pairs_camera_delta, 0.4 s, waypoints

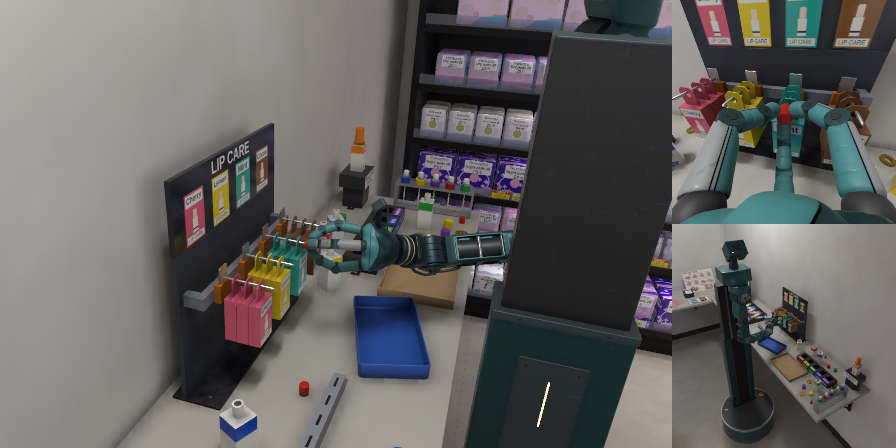R -40 40 1069, -100 -5 5, 5 10 99, 14, tips 0 -14 152, 14 8 152, -14 8 152. Base. Camera 708, 5 -91 -41

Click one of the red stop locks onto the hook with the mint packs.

position x=-8 y=-2 z=+1 grip=-14 thumb thumb_x=+0 thumb_y=+8 thumb_z=-4 index index_x=-10 index_y=-4 index_z=-4 middle middle_x=+10 middle_y=-7 middle_z=-5
